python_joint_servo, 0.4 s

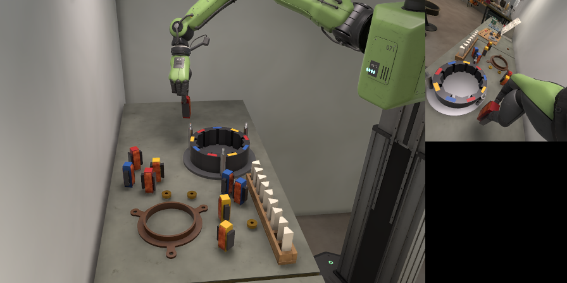R joints -52 127 73 51 80, 490 -450 179, -10 -7 -99, 54 83 -12, 6, tips 14 32 124, 15 62 125, 7 45 62, -10 43 56. Torso joints 754. Base. Camera 946 692 725, -38 -77 -50, -90 43 2
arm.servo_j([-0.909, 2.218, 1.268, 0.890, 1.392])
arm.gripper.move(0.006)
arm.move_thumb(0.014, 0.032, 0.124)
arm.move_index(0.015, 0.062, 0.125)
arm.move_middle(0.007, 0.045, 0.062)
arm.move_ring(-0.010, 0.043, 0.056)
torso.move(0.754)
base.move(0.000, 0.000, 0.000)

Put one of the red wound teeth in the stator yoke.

arm.servo_j([-0.919, 2.253, 1.283, 1.031, 1.167])
arm.gripper.move(0.000)
arm.move_thumb(0.019, 0.071, 0.104)
arm.move_index(0.023, 0.026, 0.105)
